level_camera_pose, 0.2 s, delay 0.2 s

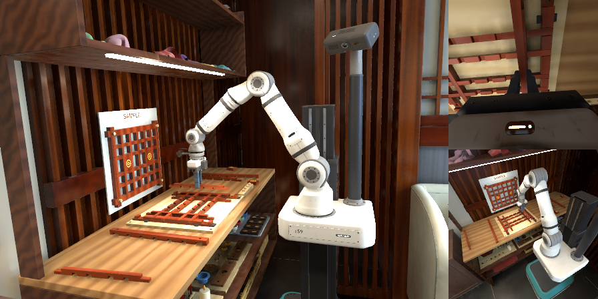R -137 381 1436, 0 100 1, 32 0 95, 13. Base. Camera 455, -1 15 99, 100 5 0
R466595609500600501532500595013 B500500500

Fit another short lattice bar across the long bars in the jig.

R463602597499600500532500595000
